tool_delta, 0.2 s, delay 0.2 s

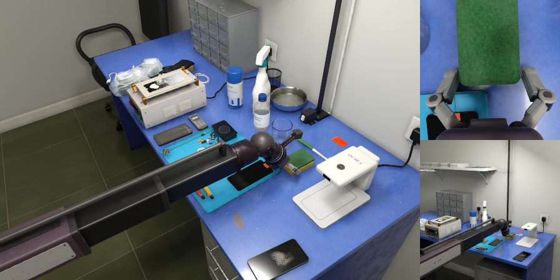R 207 768 731, 53 79 31, 50 0 -87, 70. Camera 791, -5 66 75, 100 8 0

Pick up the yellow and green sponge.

R530501532500495500500
